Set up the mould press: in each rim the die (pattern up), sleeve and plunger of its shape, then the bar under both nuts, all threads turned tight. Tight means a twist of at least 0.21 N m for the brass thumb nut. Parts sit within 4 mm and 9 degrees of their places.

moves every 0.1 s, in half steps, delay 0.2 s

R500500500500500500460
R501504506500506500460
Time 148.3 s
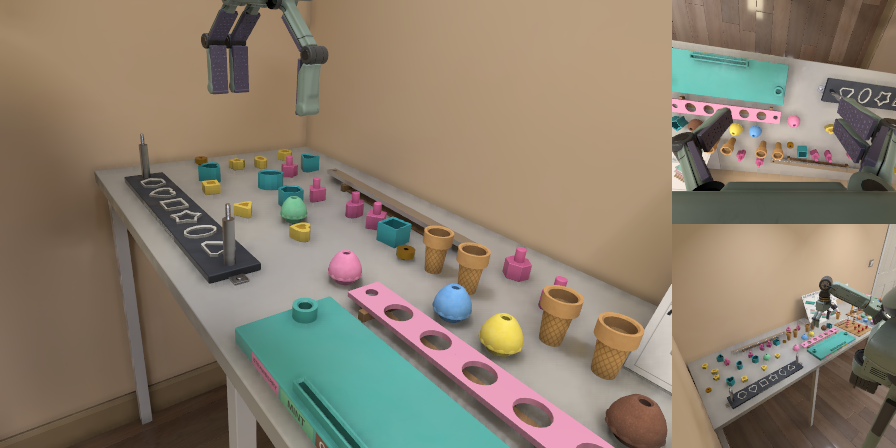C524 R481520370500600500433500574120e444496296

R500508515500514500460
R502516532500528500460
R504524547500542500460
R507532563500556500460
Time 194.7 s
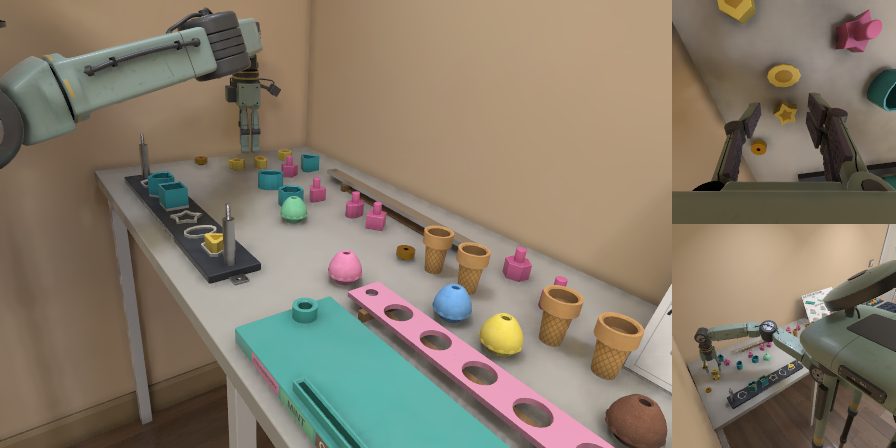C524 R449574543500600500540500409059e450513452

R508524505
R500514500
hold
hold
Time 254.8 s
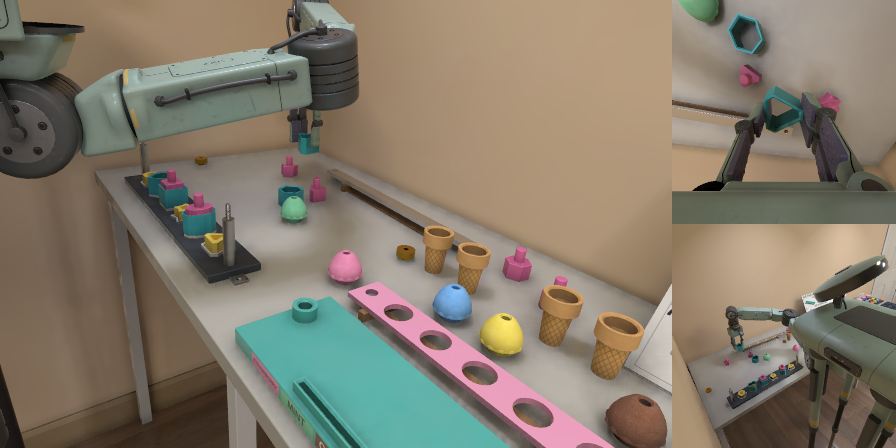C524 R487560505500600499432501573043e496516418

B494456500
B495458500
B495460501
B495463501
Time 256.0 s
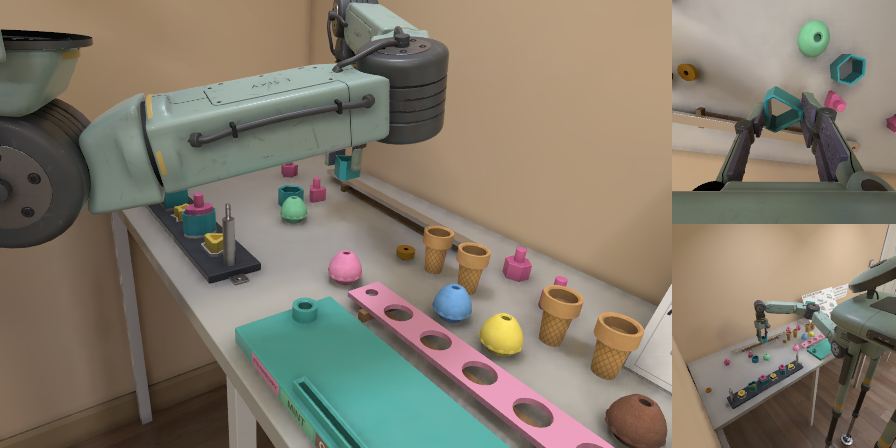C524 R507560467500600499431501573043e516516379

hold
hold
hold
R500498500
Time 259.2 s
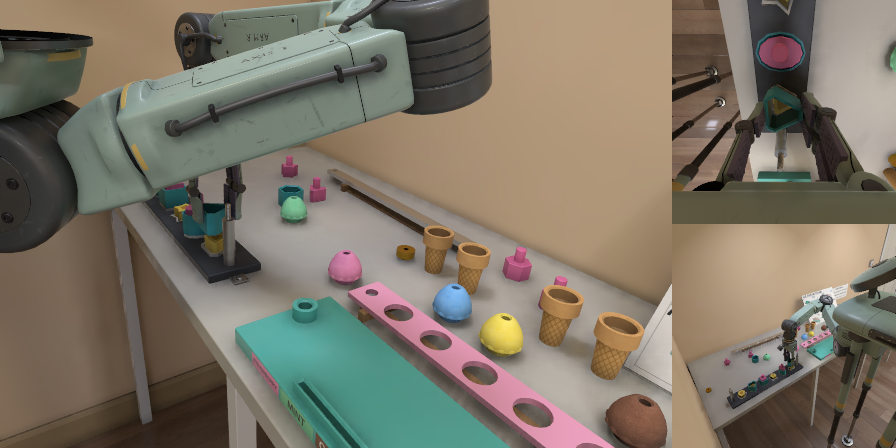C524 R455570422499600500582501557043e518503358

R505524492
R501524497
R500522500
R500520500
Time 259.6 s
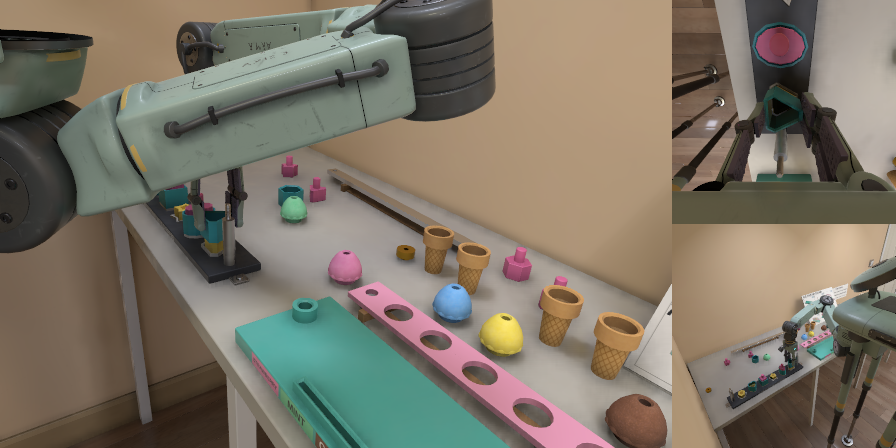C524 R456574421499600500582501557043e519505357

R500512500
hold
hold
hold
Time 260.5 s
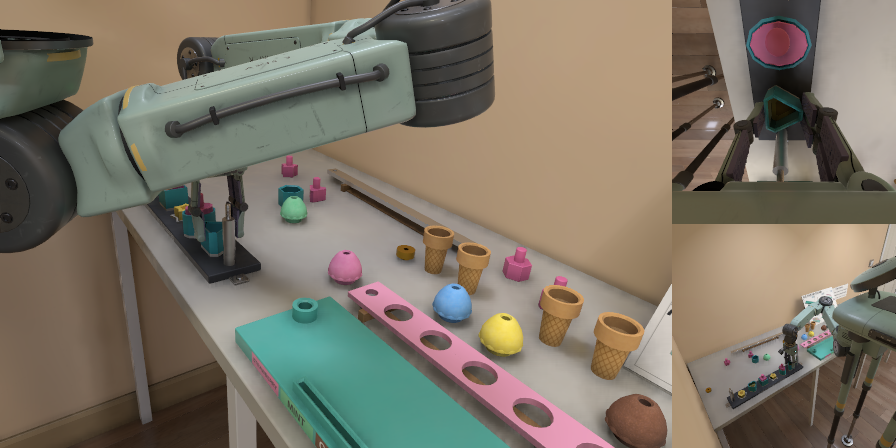C524 R455578421499600500582501557048e519506358

hold
R500492500
R500478500
R501462502
R504448507500504500500
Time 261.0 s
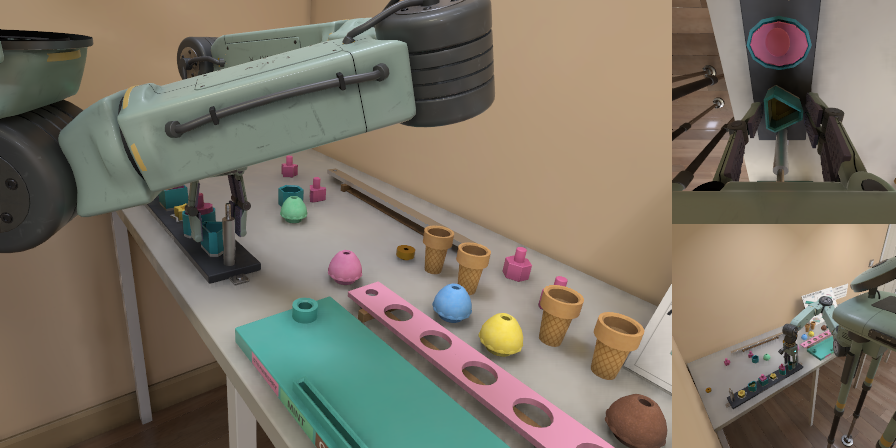C524 R455577421499600500582501557054e519506358

R512446526500514500506
R523454556500530500500e493496530
R532468584500546500500e497514552
R541480607500558500500e490506563
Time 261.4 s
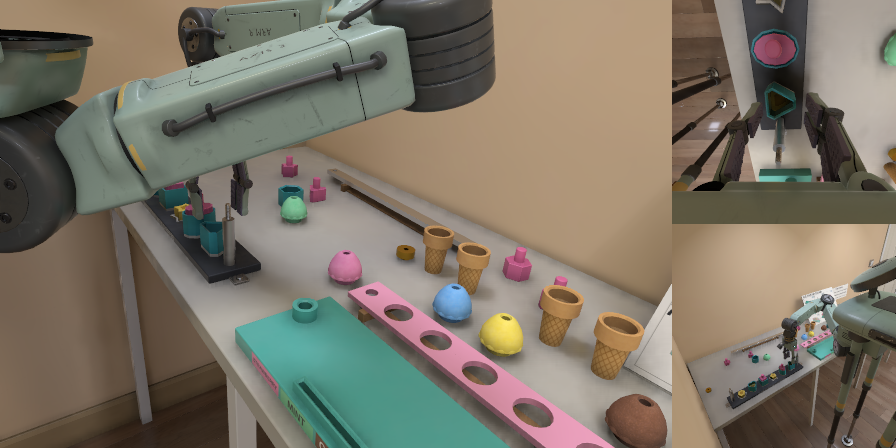C524 R457567423499600500585501553055e518502357

R546490615500564500500e480490567
R548498621500568500500e476490572
R550506620502566499500
R548512618502566499500
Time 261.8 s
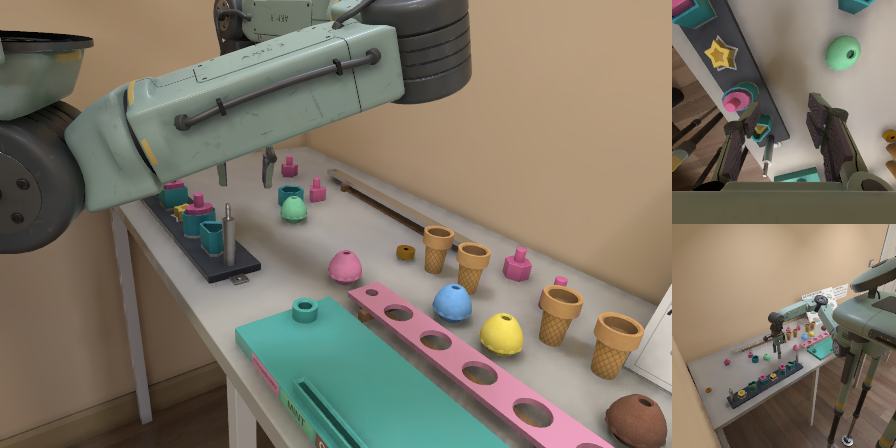C524 R465562444499600499599501517060e516502369

R545520613503564498500
R542528604502558496500
R534538585501546497500
R523544559502532499500
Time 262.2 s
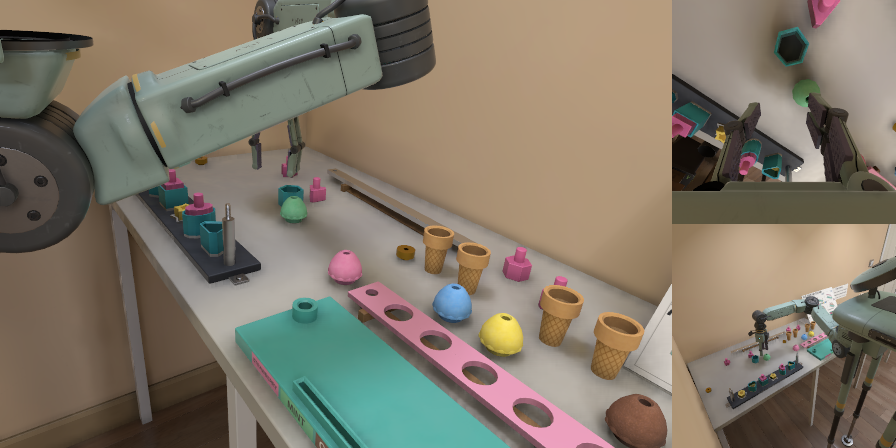C524 R474564468498600500595502470060e510503385

R513544532503518498500
R506534513
R501520502502502499500
hold
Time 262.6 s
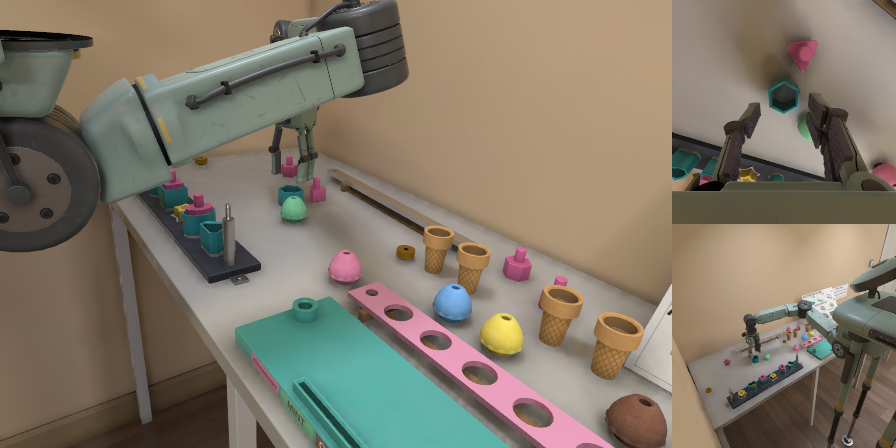C524 R480573481499600500585501447060e506507395

hold
R500500500
hold
hold
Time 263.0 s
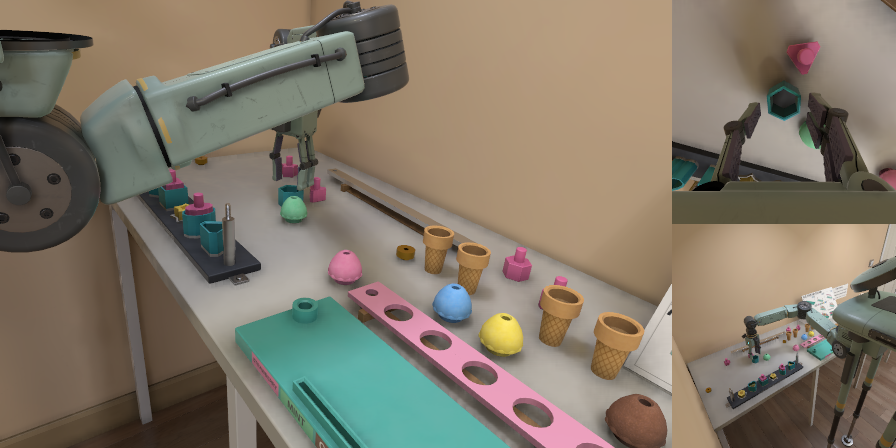C524 R480575481500600500584501446060e506508395

R500510500500498500500
R500518500500496500500
R500528500
R500530500
R500524500
R501514502
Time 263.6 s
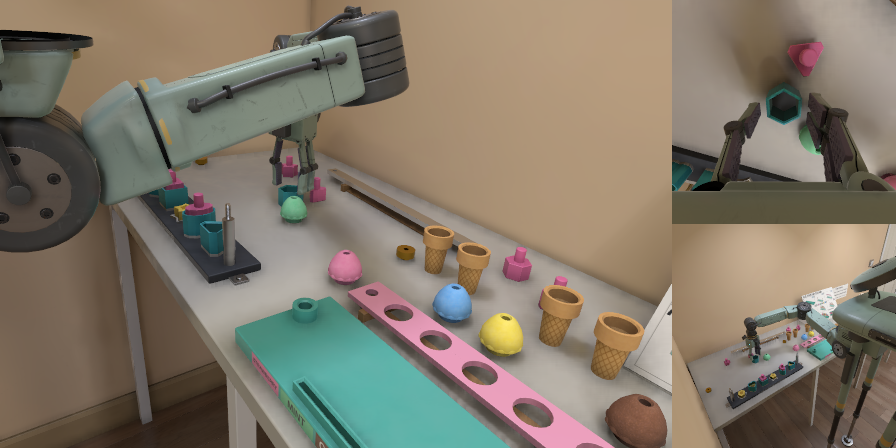C524 R480579481499600500585501448060e507510395

R500508500
R500504500
R500502500
R500500500500500500460
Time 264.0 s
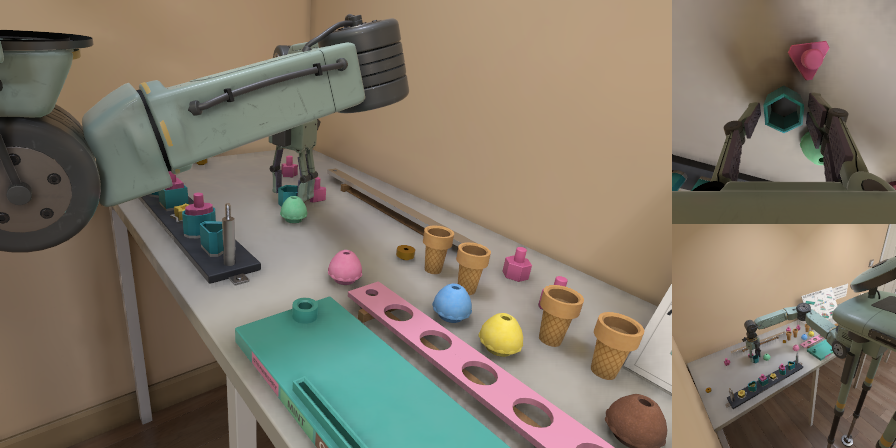C524 R480582482500600500585501448060e507512395

R500500500500500500460
R500500500500500500460
R500500500500500500460
R500502500500500500460
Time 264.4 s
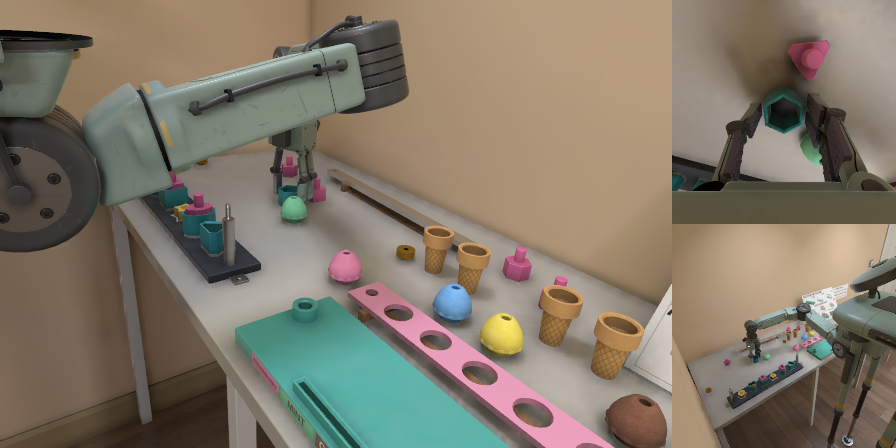C524 R480583482500600500585501448054e507512395

R500502500500500500490
R500502500500500500490
R500502500500500500490
hold
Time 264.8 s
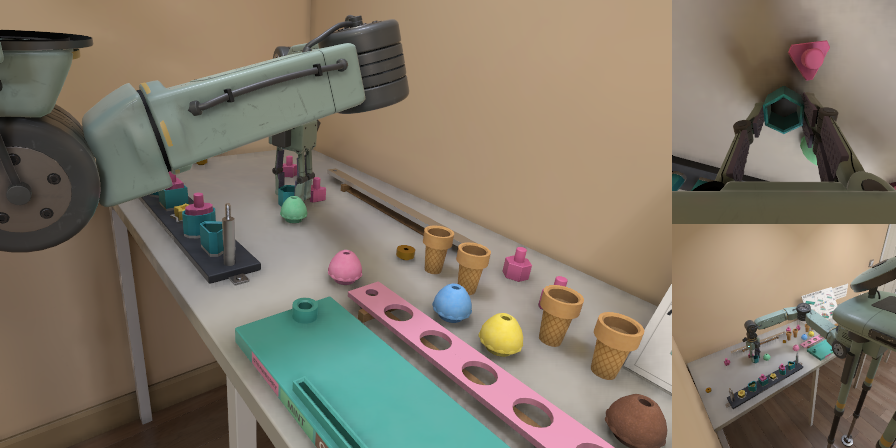C524 R480583482500600500585501448045e507512395

hold
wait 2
R500488500
R497472499500498500500
R487450501500494500500
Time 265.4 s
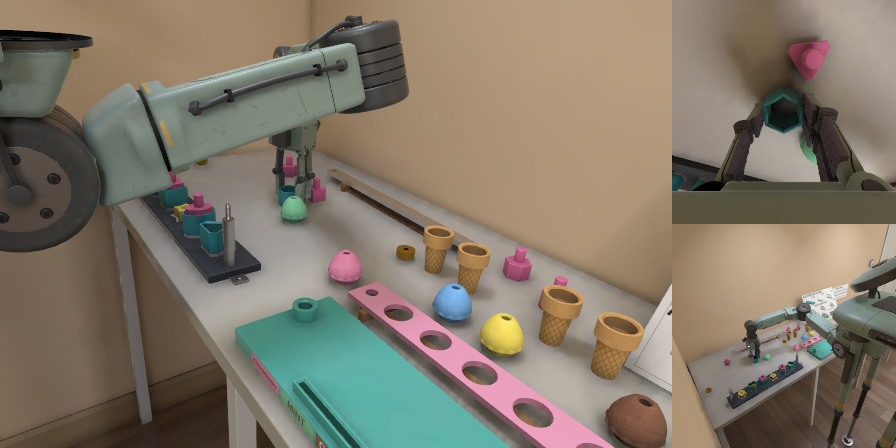C524 R480583482500600500585501448045e507512395

R473436505500488500500
R444432509500476500500
R418438512500464500500
R394448515500454500500
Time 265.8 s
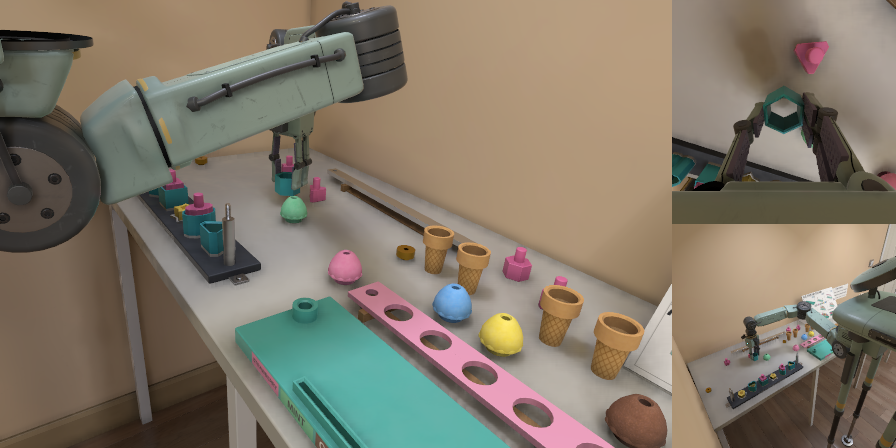C524 R477573482499600501587501452045e505508396

R387462516500450500500
R385472516500450500500
R381478518500448500500
R383486517500448500500
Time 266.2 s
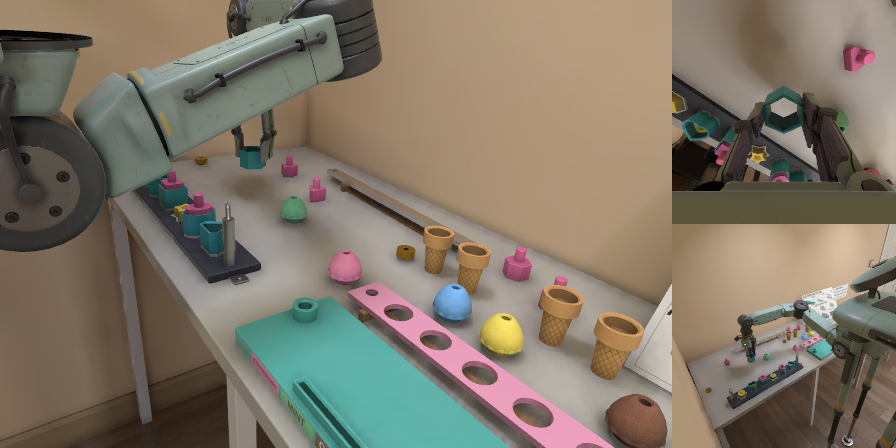C524 R457563485500600500598501480045e497503403

R377492518498446501500
R379500517500446500500
R383508517501448502500
R394518515501454502500
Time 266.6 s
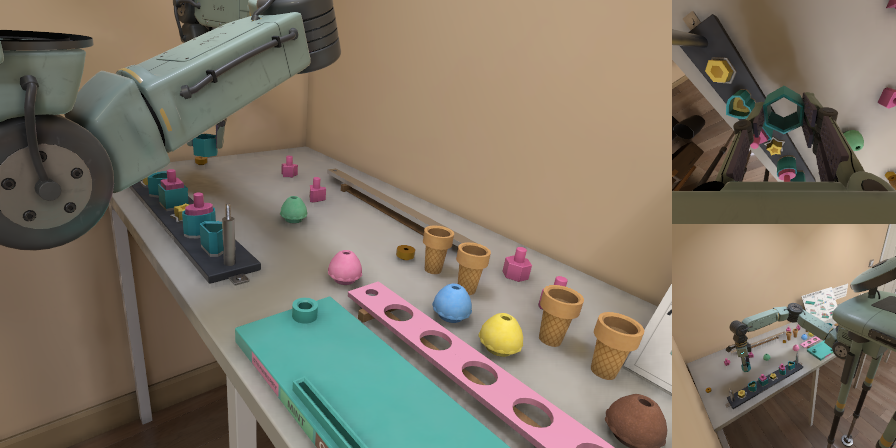C524 R432559488500600499598501519045e485503415

R409528513501460502500
R437538509501472502500
R463542505501484502500
R485536502500494500500
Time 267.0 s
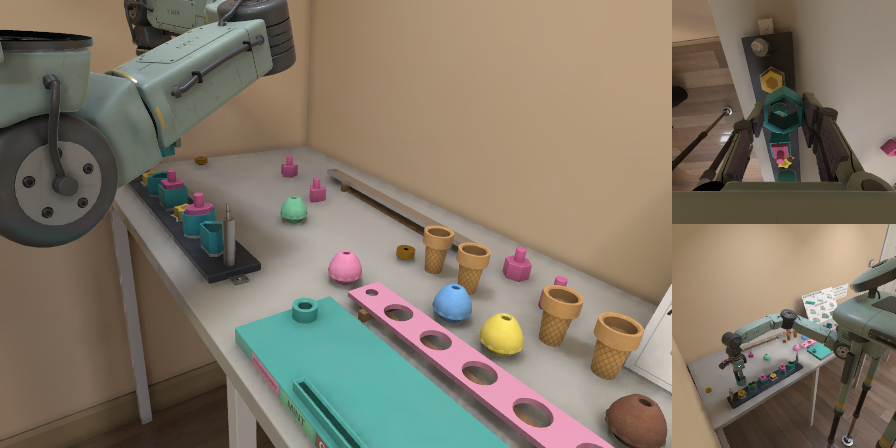C524 R409563492500600499586501551045e470507425

R497526499
R500514500
hold
hold
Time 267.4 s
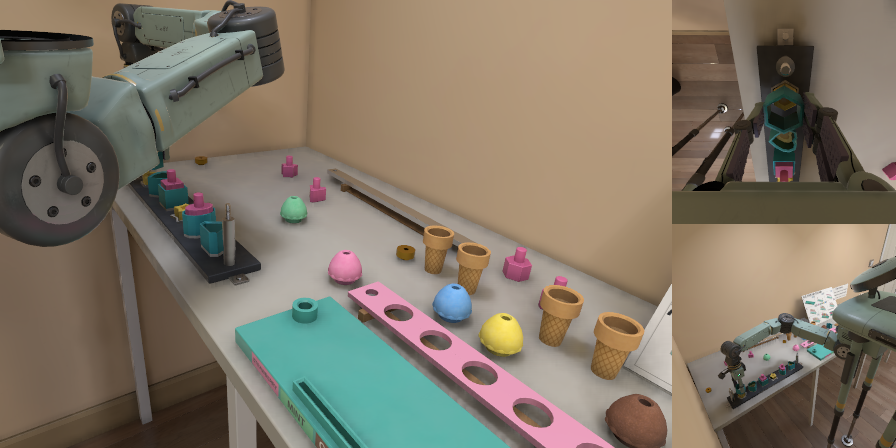C524 R404570492499600499582501557045e467511428

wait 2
R501510502
R501522502
R501528502
R500524500
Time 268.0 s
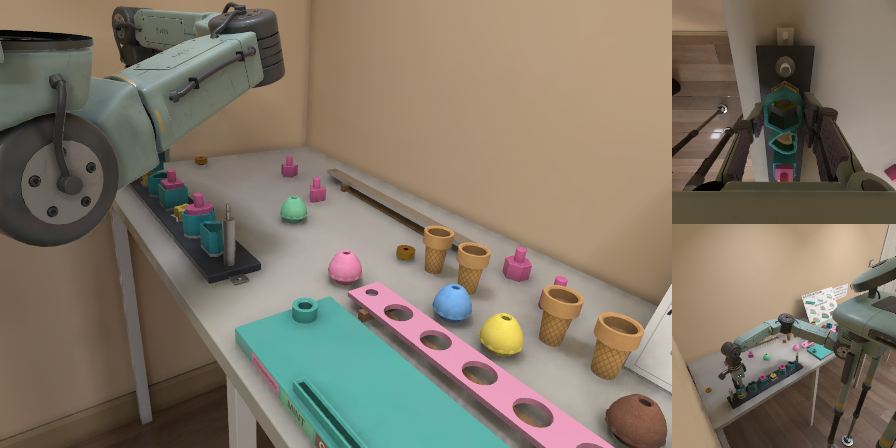C524 R404571492499600499582501557045e468511428

R500522500
R500518500
R500512500
hold
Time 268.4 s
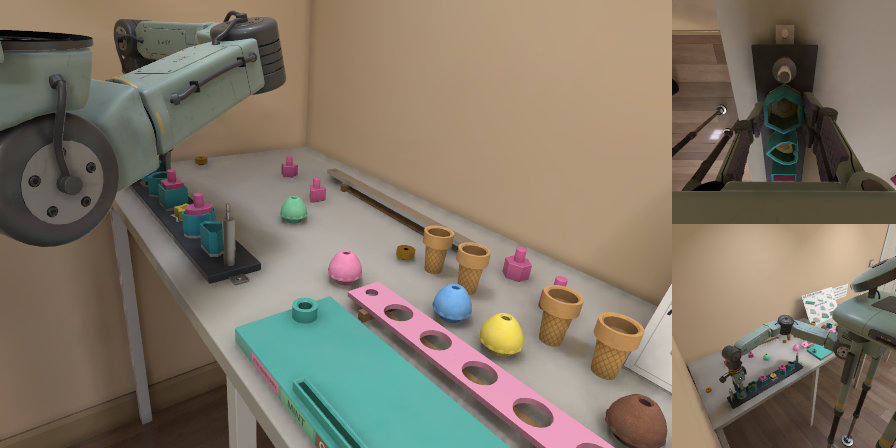C524 R404576492499600499582501557045e468514428

hold
R500500500500500500511
hold
hold
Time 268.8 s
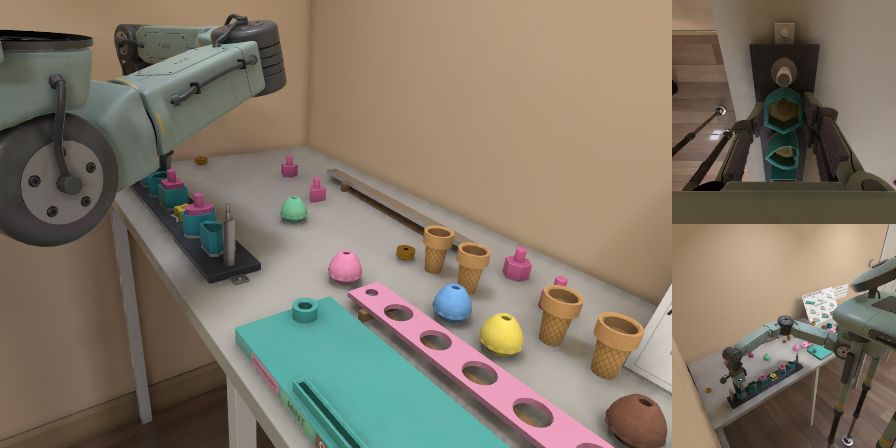C524 R404578492499600500582501557045e468515428

hold
R500498500
R500486500
R500470500
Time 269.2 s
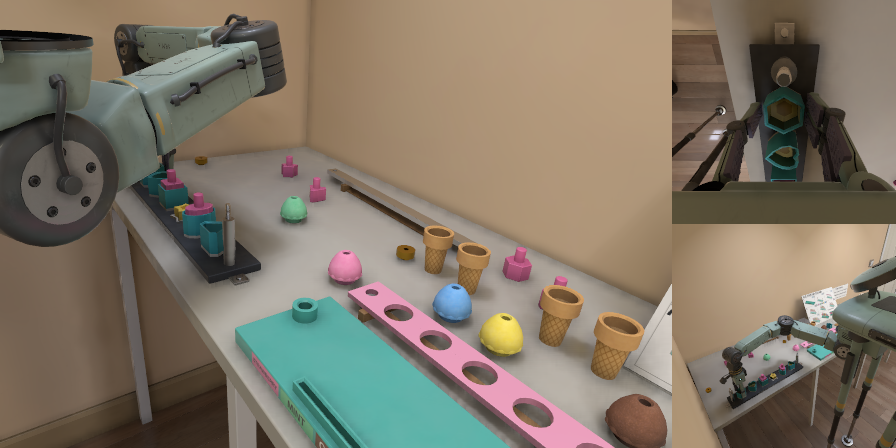C524 R404578492499600500582501557056e468515428

R504454500
R512444500500500500476
R538444500
R568452500
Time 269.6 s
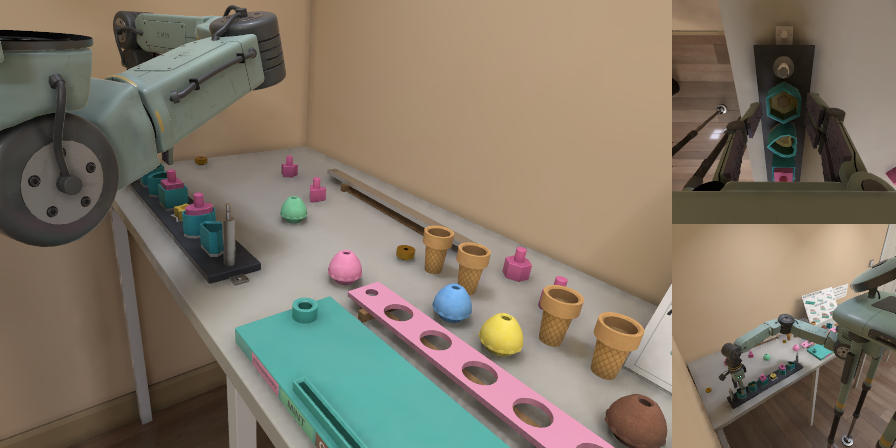C524 R405571492499600500582501557056e468512428

R596468499
R615478499
R624486498
R623492496
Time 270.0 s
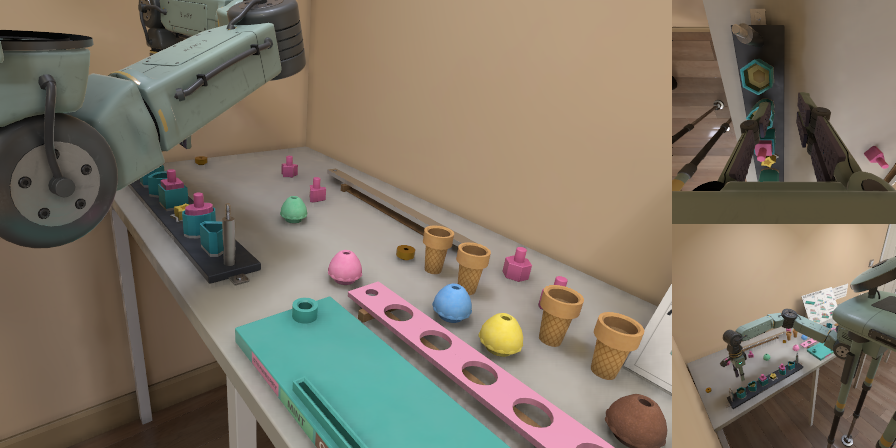C524 R421562492499600500582501557032e475507423

R627496498
R622500499
R627502498
R623504496
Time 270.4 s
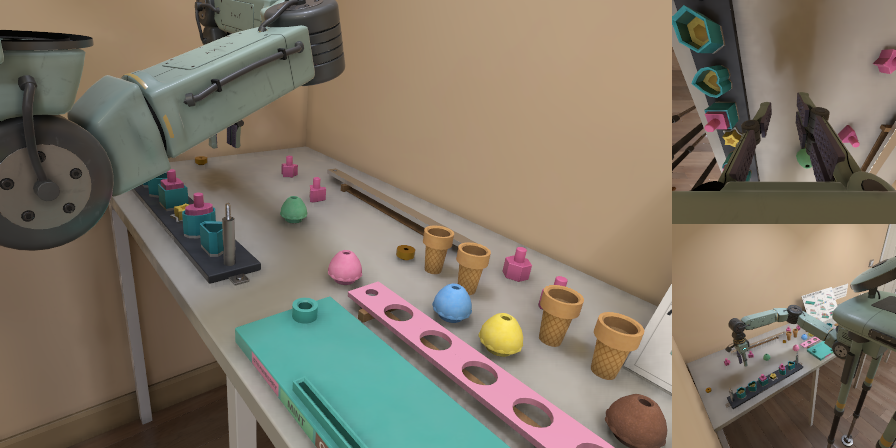C524 R447560492499600500582501557032e489507414

R624506498
R619510498
R615516499
R600524498
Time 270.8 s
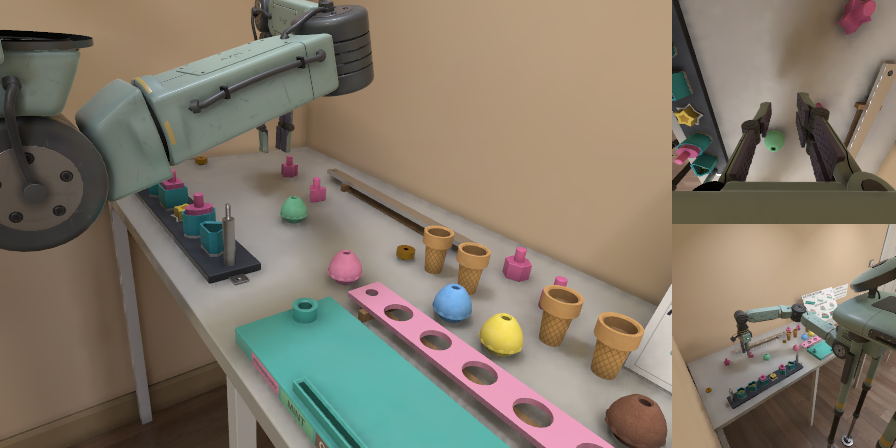C524 R473561491499600500582501557032e498509406

R570534499
R542542499
R520538502
R506526501
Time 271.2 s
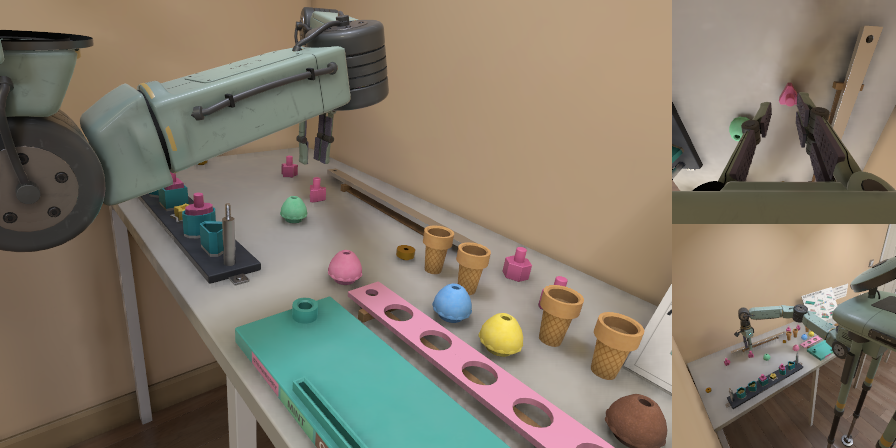C524 R491567491499600500582501557032e502512402

R500512500
hold
hold
hold
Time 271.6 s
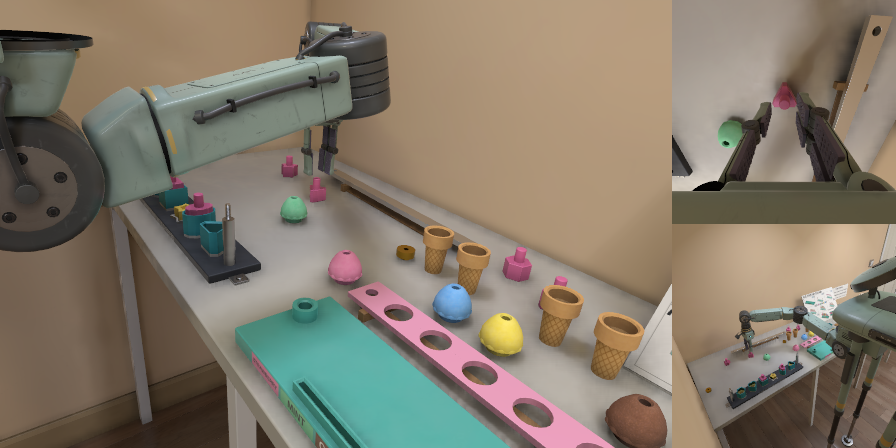C524 R493572491499600500582501557032e503515402

hold
R500516500
R500530500
R500534500
R500524500
R500514500
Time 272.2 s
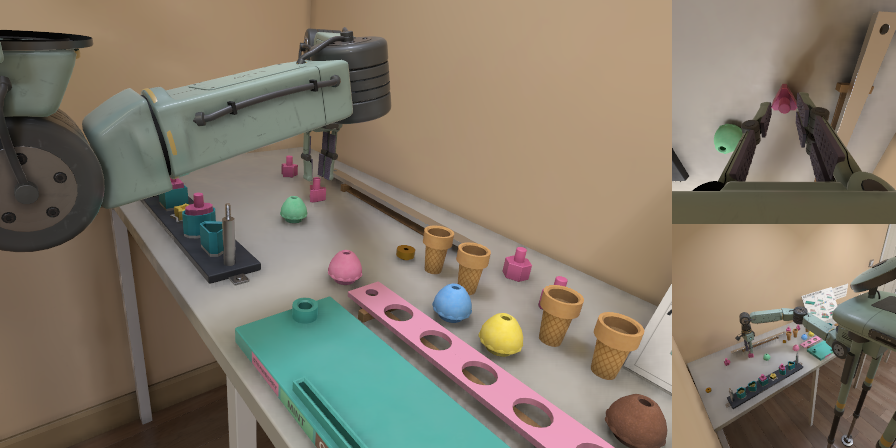C524 R493576491499600500582501557032e504516401

R500508500
hold
hold
R500500500500498500468
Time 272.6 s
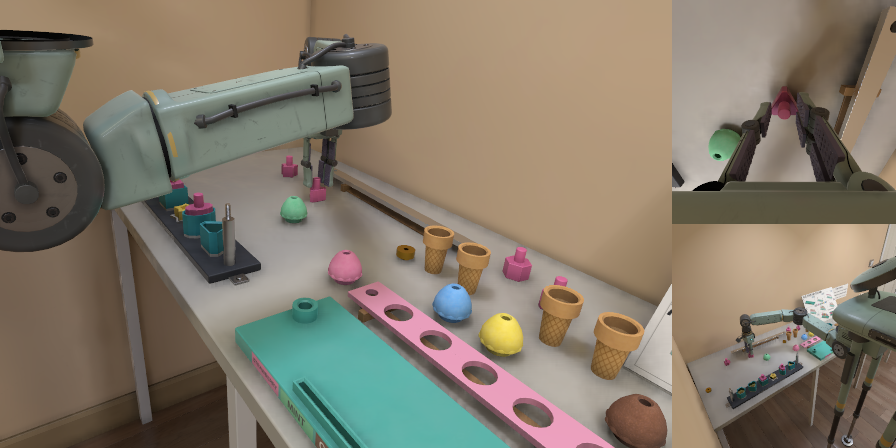C524 R493579491499600500582501557032e504518401

hold
R500500500500500500500
hold
hold
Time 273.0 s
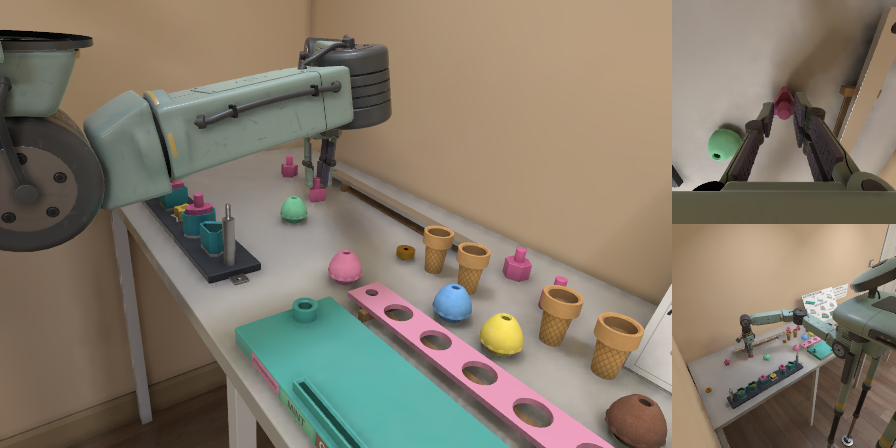C524 R493579491499600500582501558022e504518401

hold
hold
hold
hold
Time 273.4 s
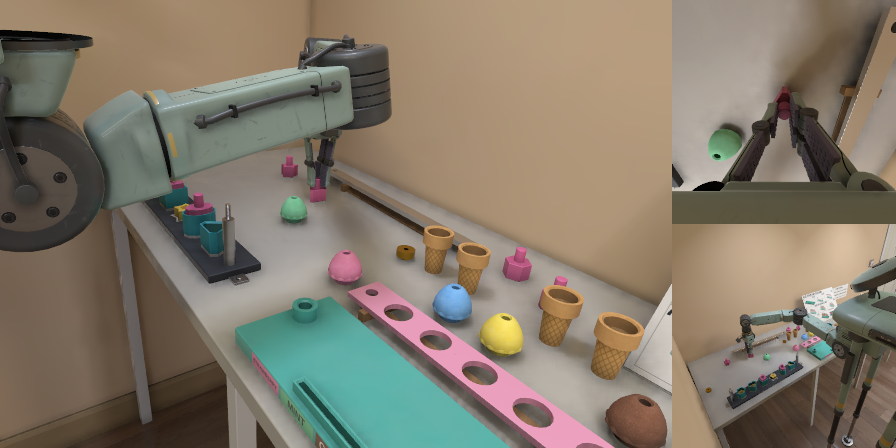C524 R493579491499600500582501557014e504518401

hold
R500488500
R499470498
R493450488500498500500
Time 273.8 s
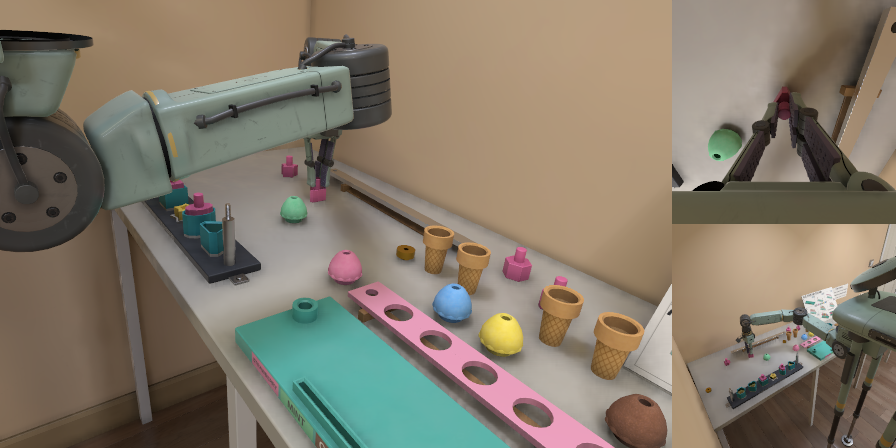C524 R493578491499600500582501557013e504518401

R485436472500494500500
R470432445500488500500
R458434422498484501500
R450448406498482501500
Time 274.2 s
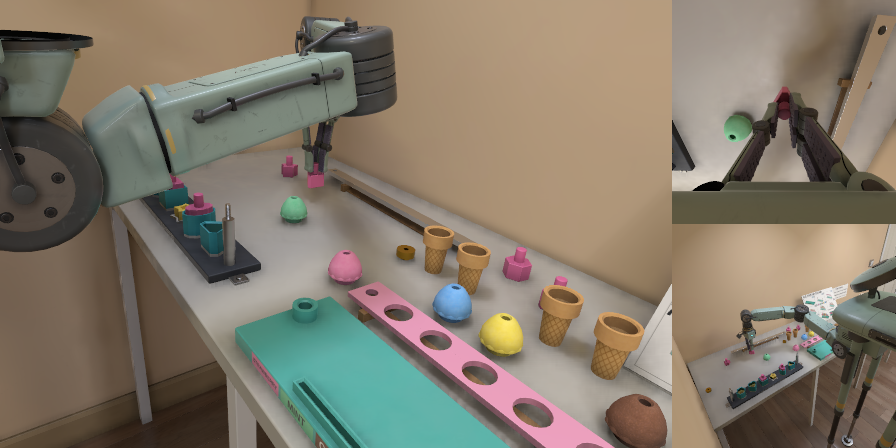C524 R491567487500600500580500560013e505513399

R445460398498480501500
R443470394498478501500
R442476392497478502500
R440480389497478502500e522492434
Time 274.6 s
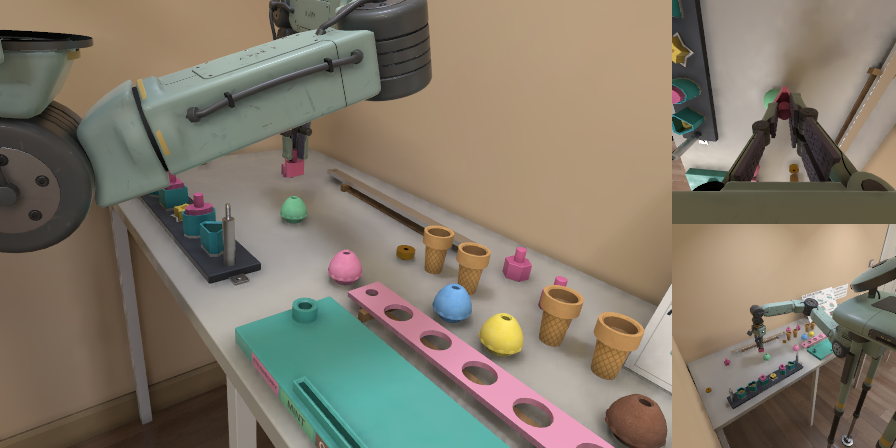C524 R480557467500600501571499570013e511505384

R441486391497478502500
R439492392497478502500
R439496392498478501500
R444504400498478501500
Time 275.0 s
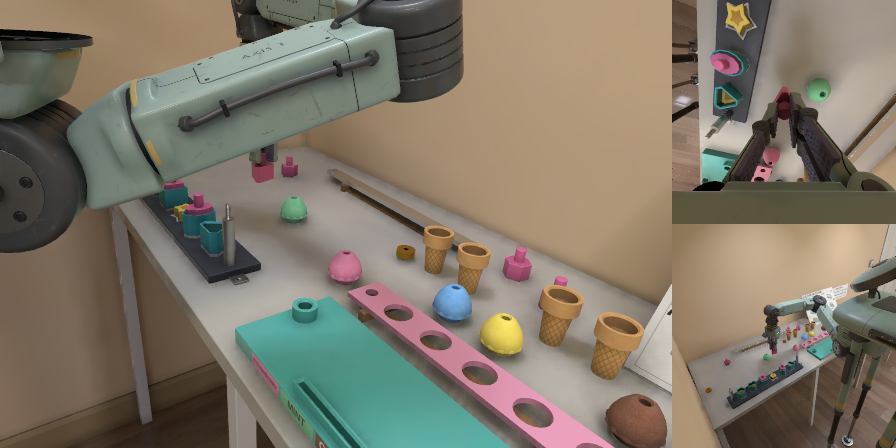C524 R467553444500600500559500581013e516503370

R452516412497482502500
R464528435497486502500
R476536458
R487536480499496503500
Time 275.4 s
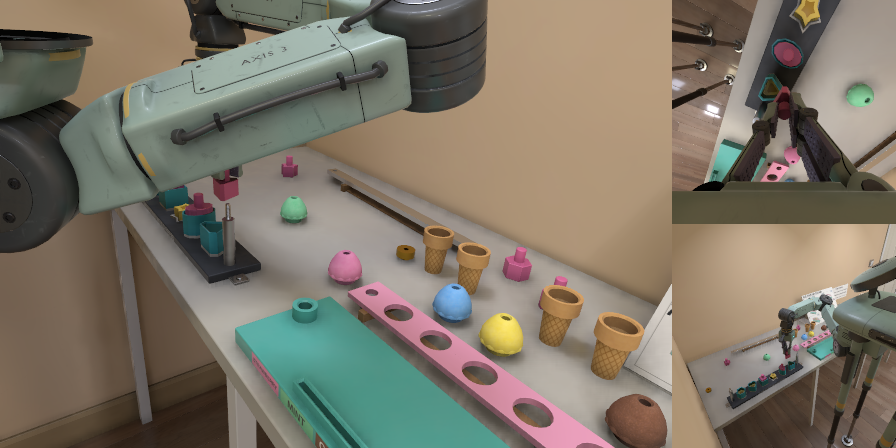C524 R457555424500600500547500588013e518503360

R497526495
R500514500
hold
R500500500
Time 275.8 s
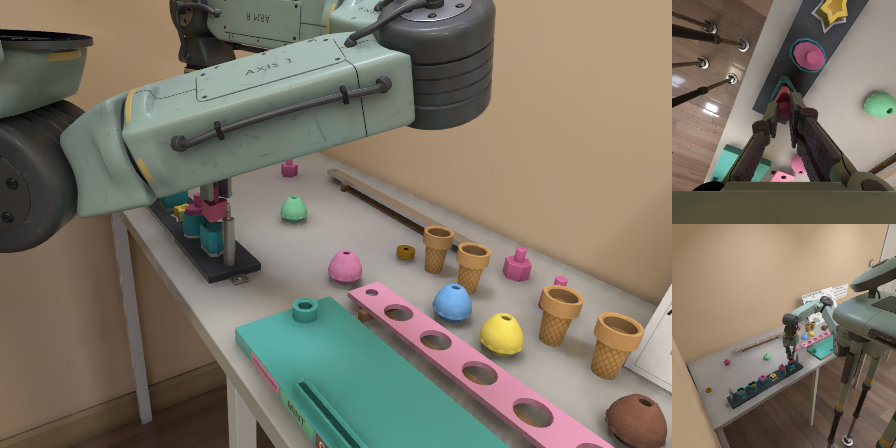C524 R455561420499600499544501590013e519506358

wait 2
R500506500500494500500
R500514500500490500500
R500520500500492500500
R500522500500496500500
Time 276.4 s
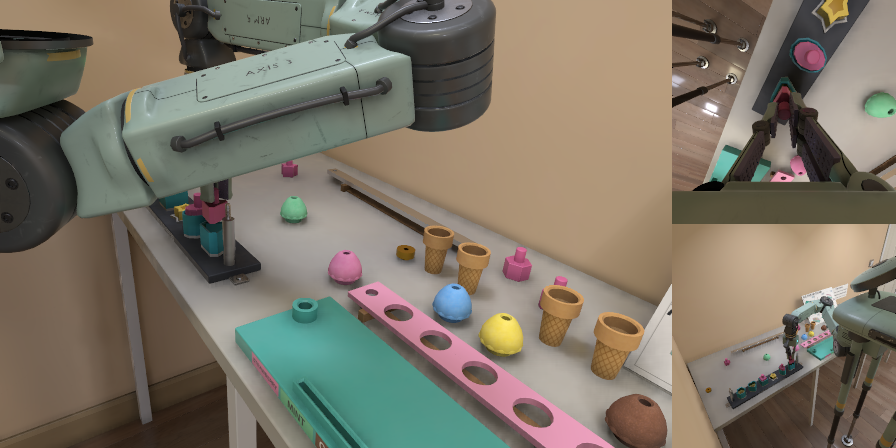C524 R455562420499600499543501590013e520507358

R500522500
R500520500
R500516500
R500514500
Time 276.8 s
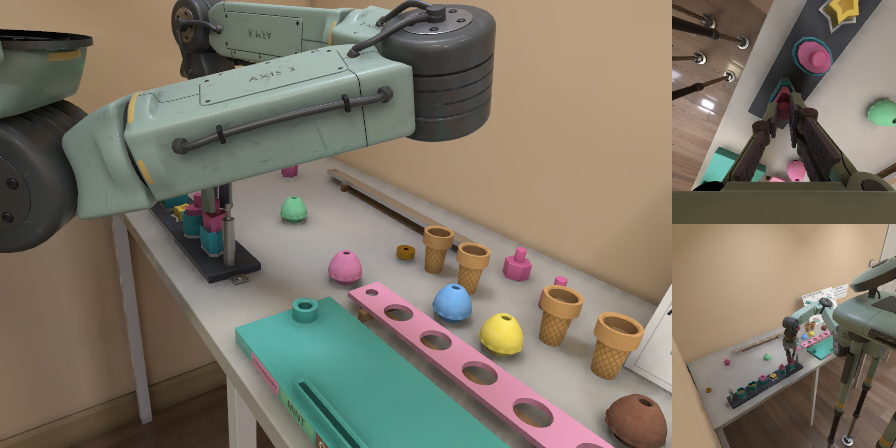C524 R455566420499600499539501592013e520509358

hold
hold
R500500500
hold
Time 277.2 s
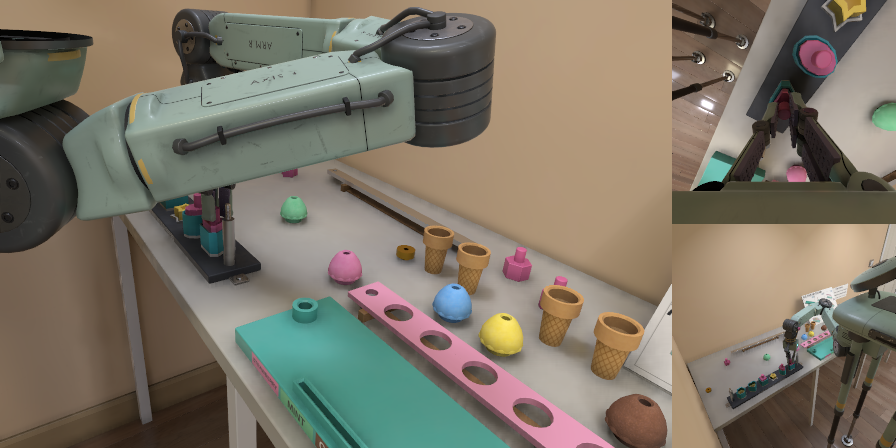C524 R455569420499600499539501592013e520510358

R500500500500500500511
hold
hold
hold
R500498500
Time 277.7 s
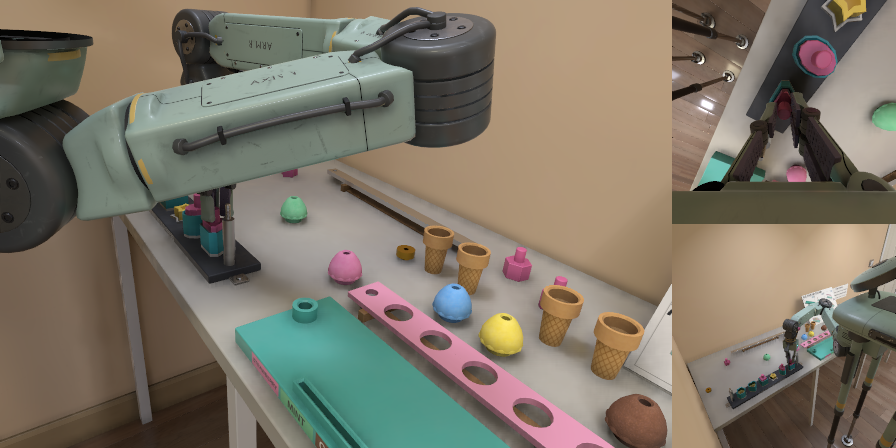C524 R455569420499600499539501592021e520510358

R500486500
R502470499500500500507
R507452500
R519442500
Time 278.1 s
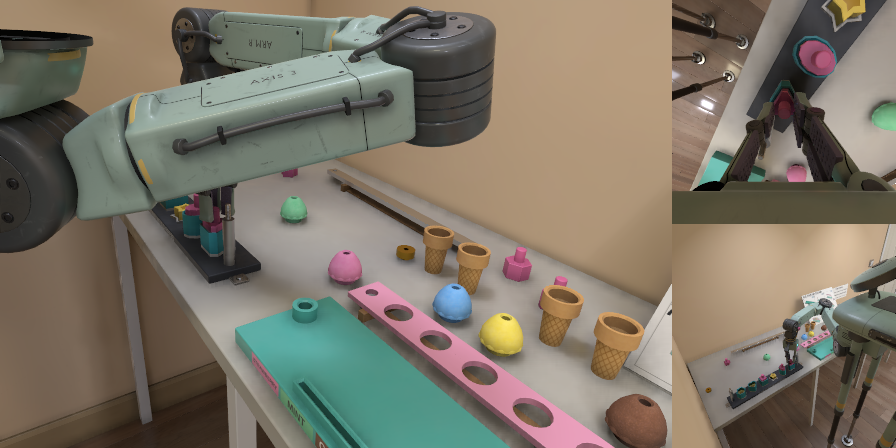C524 R455568420499600499539501592024e520510358

R549446500
R583458497
R608474496
R623486496e499502423
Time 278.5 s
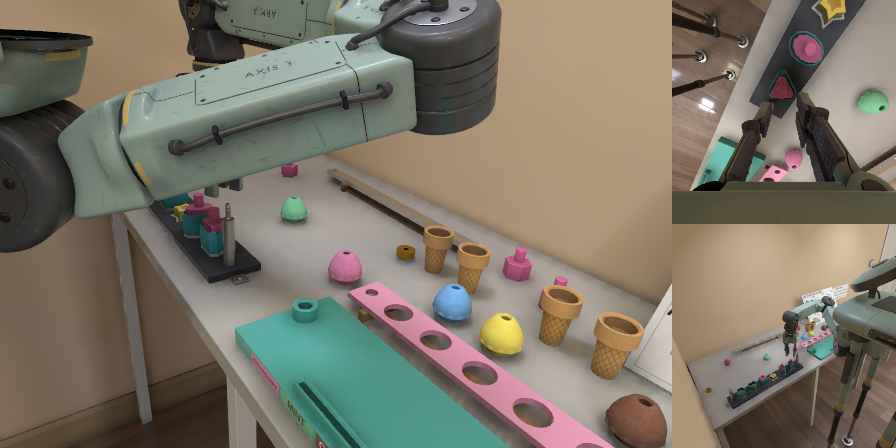C524 R459557420499600500539501592031e520507354

R628498497e494496430
R630504496
R628508497e497508457
R633510497e491488463
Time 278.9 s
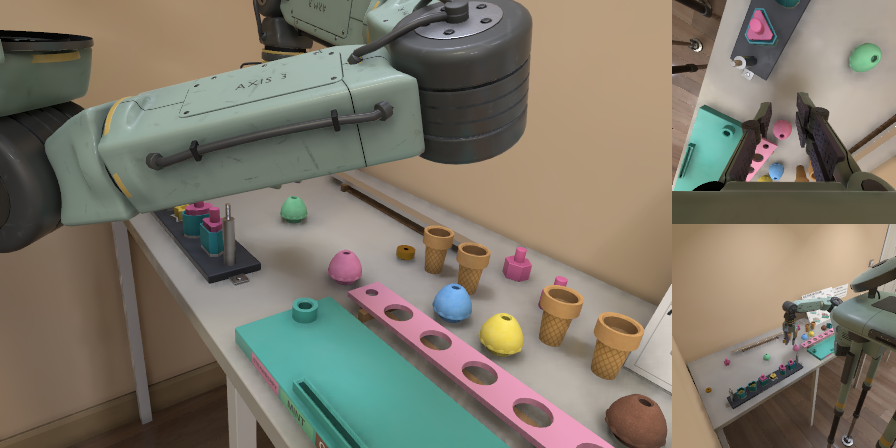C524 R484554419498600499539501592031e520508338

R630510496e493490474
R630510496
R628510497
R631510498
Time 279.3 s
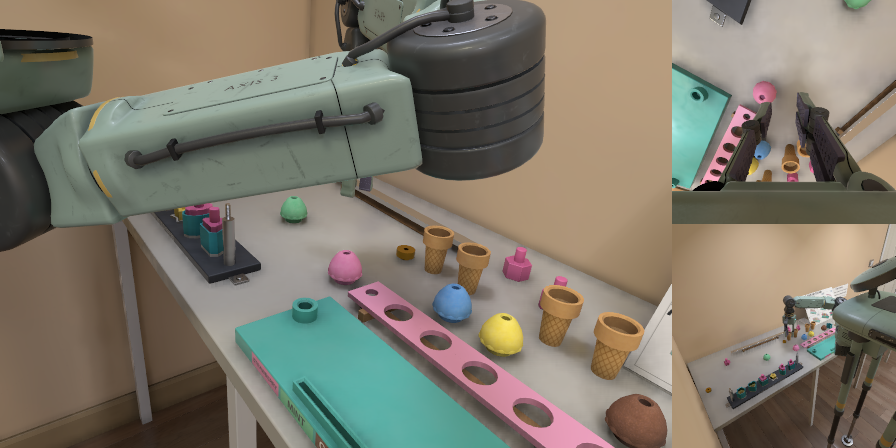C524 R511555419498600499539501592031e519509330

R631510498
R629514499500498496500
R628516500
R627520498
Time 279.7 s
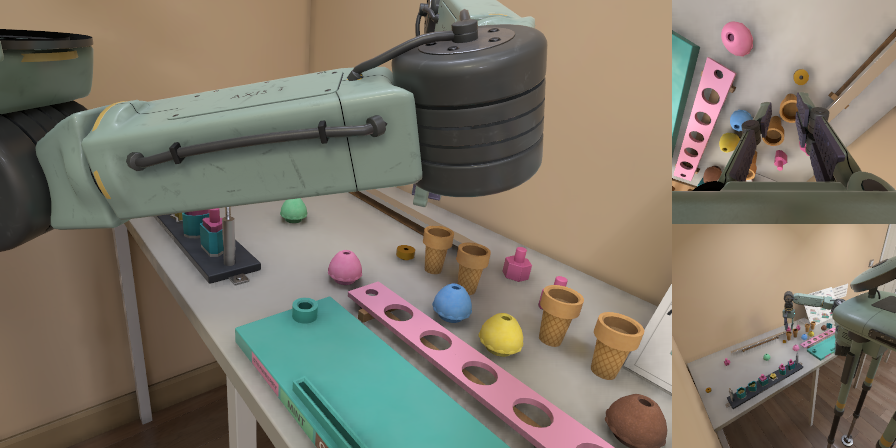C524 R538557418498600499539501592031e520512331

R618528499501500497500
R602534500
R578542500
R550544501
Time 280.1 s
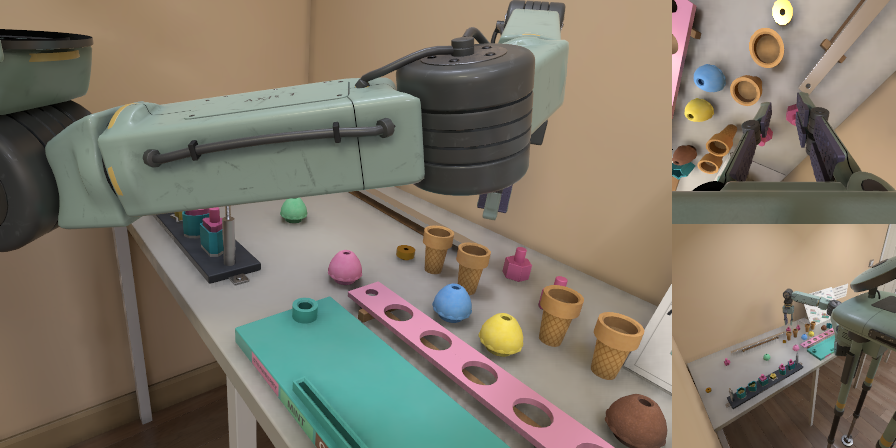C524 R564561417498600499539501592031e522515340

R523540502
R508530505
hold
hold
